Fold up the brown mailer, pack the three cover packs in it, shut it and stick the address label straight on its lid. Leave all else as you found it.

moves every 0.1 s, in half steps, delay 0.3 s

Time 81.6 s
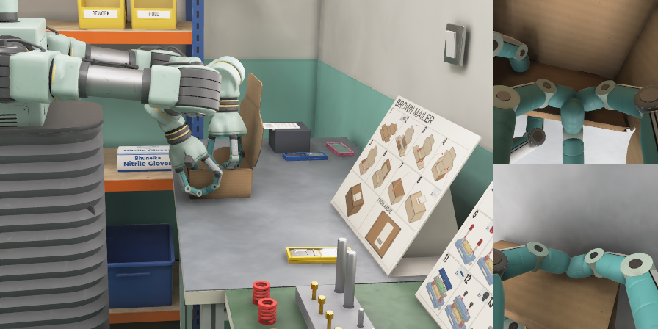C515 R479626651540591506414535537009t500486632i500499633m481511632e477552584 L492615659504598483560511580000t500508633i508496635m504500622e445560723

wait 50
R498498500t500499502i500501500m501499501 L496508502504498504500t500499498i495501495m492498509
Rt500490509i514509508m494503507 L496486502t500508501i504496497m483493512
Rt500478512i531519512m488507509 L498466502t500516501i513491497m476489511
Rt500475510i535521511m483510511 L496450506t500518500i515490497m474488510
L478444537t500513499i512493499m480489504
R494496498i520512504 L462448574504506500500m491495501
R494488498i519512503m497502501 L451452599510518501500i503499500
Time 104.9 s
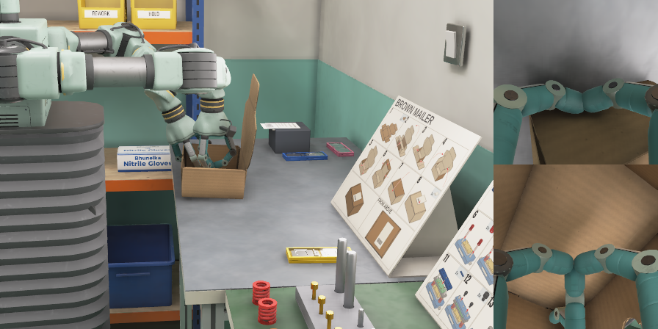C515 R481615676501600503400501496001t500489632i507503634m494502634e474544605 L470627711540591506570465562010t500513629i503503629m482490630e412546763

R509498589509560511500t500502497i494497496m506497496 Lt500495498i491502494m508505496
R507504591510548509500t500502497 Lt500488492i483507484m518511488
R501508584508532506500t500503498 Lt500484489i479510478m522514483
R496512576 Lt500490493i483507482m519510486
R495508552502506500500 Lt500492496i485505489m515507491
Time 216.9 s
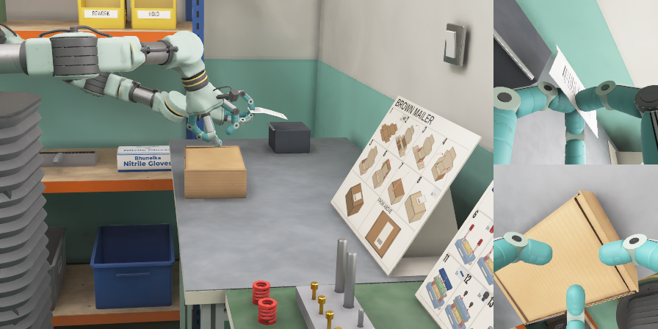C515 R492595661538589523422545456044t500470632i526515633m474515633e417541601 L506597755599507514507400500000t500508632i505496633m494496632e385579778

R496496498 L450494381e516528461
L450496383500504500500
L450496383
L450498385500502502500
L450496385
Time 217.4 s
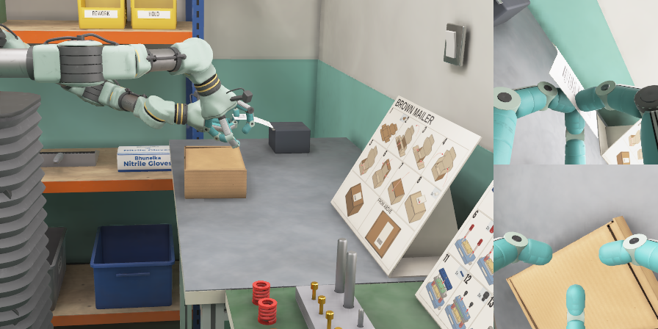C515 R497596663543587525425550457044t500470632i526515633m474515633e417542603 L495596729599507512507400500000t500508632i505496633m494496632e387586771

L450496383500502500500
L450496383500502500500
L452496387500502500500
L454496393500502502500e514530419
L457498402
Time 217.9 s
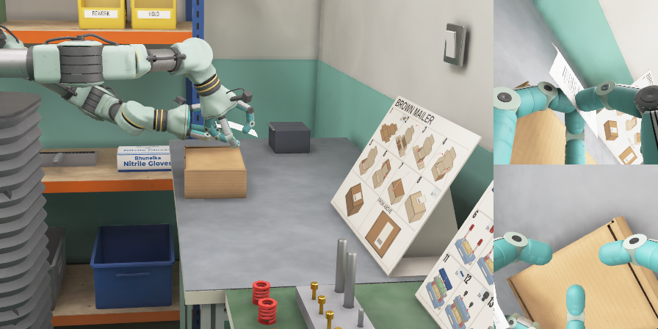C515 R497596663543587525425550457044t500470632i526515633m474515633e417542603 L485596706599508510508400500000t500508632i505496633m494496632e390593760

L464504416500502506500
L477514437497500514500
L488516459497500516500
L495510480499500512500
hold
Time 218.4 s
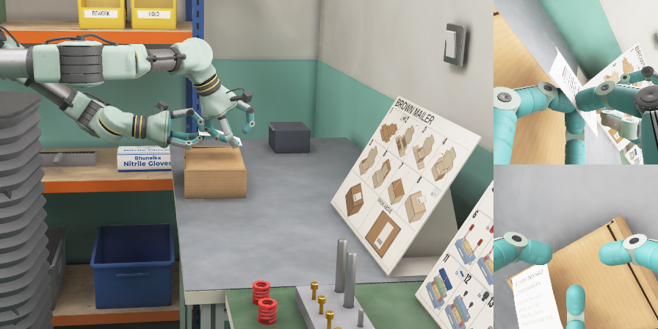C515 R497596663543587525425550457044t500470632i526515633m474515633e417542603 L475597681599511509511401500000t500508632i505496633m494496632e392602739

hold
L498496500
hold
hold
hold
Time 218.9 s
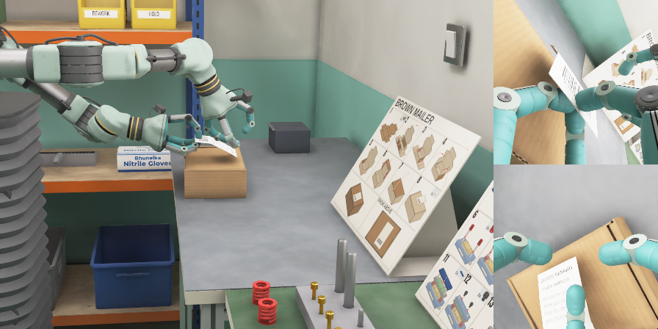C515 R497596663543587525425550457044t500470632i526515633m474515633e417542603 L474599677598518509518402501000t500508632i505496633m494496632e392603736

R496496502 L498498502
hold
L498498504
L498498502
hold
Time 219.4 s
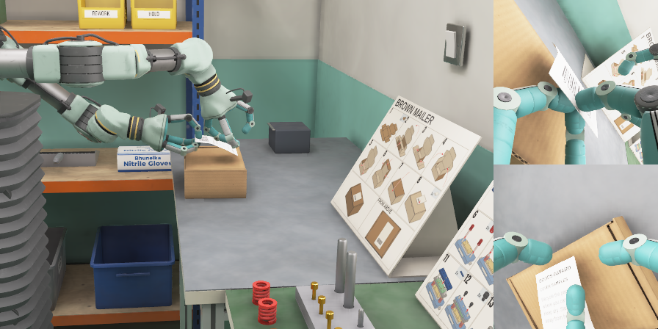C515 R497596663543587525425550457044t500470632i526515633m474515633e417542603 L474599677598518509518402501000t500508632i505496633m494496632e392603736

hold
R495502526 L498504500500500502500
R491508552 L498508498500500504500
R490514570 L498512498
R490514570 L498514500498500504500
R491520562500500498500 L496514500498500506500
